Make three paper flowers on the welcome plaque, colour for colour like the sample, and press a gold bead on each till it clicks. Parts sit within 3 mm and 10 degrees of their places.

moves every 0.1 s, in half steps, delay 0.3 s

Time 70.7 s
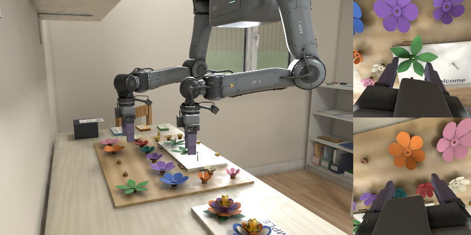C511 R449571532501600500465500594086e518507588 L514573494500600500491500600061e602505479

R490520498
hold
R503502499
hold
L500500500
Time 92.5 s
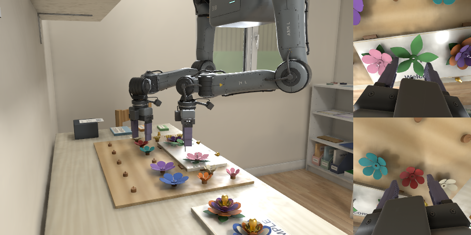C511 R463576545500600500423500564066e531509600 L510573520500600500495500600060e589508476

hold
hold
R500504500 L500508500501500509500
R498510499 L500514500500498517500
R499512497 L503518497499498515500
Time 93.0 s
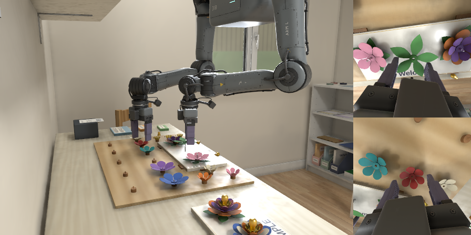C511 R463576545500600500423500564066e530509600 L512573524500600500495500600060e588508476

R498510499 L501518498
R499512502 L497512501
R499512502 L497506501501500498500
R500510500 L498502499500500489500
R501508498 L500500500500500483500
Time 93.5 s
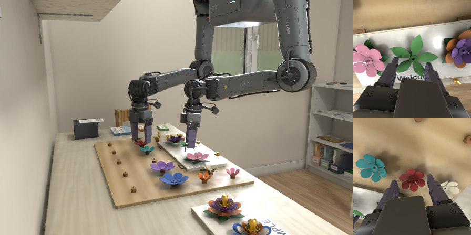C511 R463578545500600500423500564066e529508601 L512577523491600500494500600060e589507471

R500504500 L500500500500500487500
hold
hold
hold
hold
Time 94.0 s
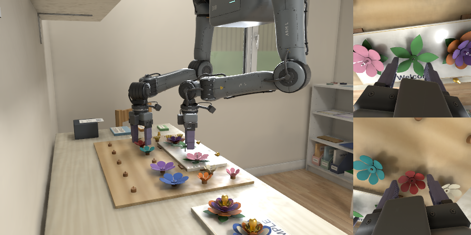C511 R463580545500600500423500564066e528508601 L512578523500600500494500600060e589508478

L500510500
L500518500
L500520500
L500518500
L500512500
hold
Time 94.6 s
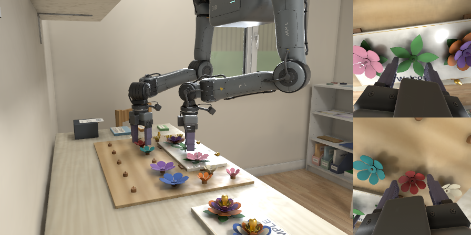C511 R463580545500600500423500564066e528508601 L512580523500600500494500600060e589508478

hold
R500500500500498500490 L500500500500500500511
hold
hold
hold
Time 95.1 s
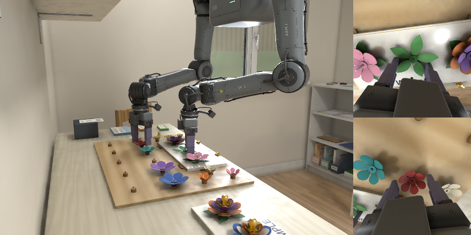C511 R463580545500600500423500564066e528508601 L512582523500600500494500600060e588508479

hold
hold
R500498500 L500494500
R500484500 L500472500
R501466498 L501450498500500500514
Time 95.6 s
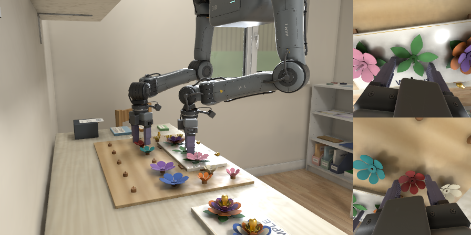C511 R463580545500600500423500563057e528508601 L512582523500600500494500600071e588508479

R507454494 L497448486
R516450487 L494458470
R535468470 L490478443500498500500
R552488453 L484496417
R565498441 L481502403500498500500
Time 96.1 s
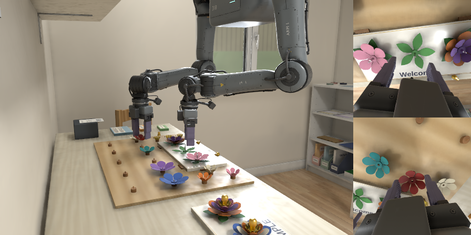C511 R464572544500600500423500563056e531509599 L511572521499600500494500600074e589508477

R573502438 L478502400500496500500
R576504435 L477500397
R574502434 L477502395498498499500
R575502432 L477502395498496499500
R577502433 L479500398
